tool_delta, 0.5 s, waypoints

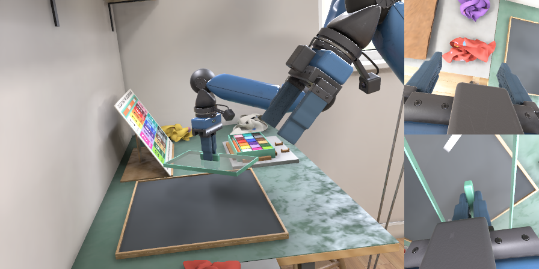R -11 352 1093, -1 100 -1, 54 1 84, 11. L 106 144 569, -64 77 -5, -7 0 100, 94. Camera 457, -2 25 97, 100 10 0

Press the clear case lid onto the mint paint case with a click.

R518687499499500567489 L500500500
